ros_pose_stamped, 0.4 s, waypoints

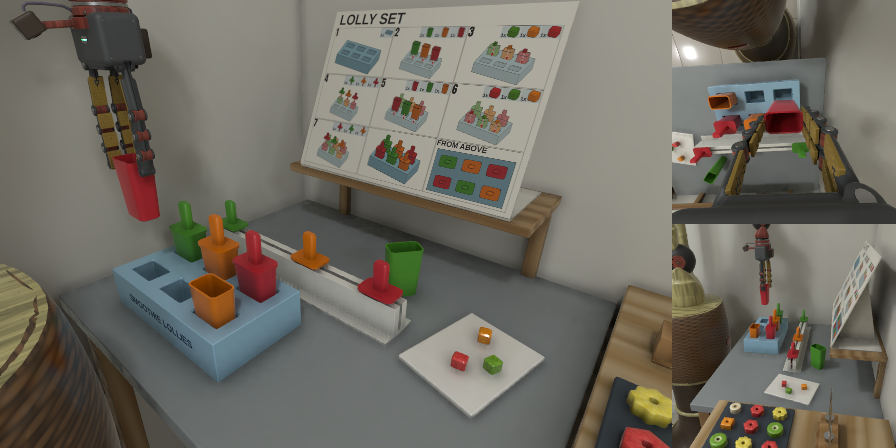R 367 116 242, 1 -1 -100, 12 99 0, 57. Camera 74 -431 394, 75 51 -42, 57 -82 1
pose: {position: {x: 0.3667, y: 0.1160, z: 0.2418}, orientation: {x: 0.059, y: 0.998, z: -0.003, w: 0.006}}
gripper: {position: 0.0565}

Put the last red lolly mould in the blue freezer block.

pose: {position: {x: 0.3587, y: 0.1144, z: 0.1655}, orientation: {x: 0.049, y: 0.999, z: -0.002, w: 0.001}}
gripper: {position: 0.0547}
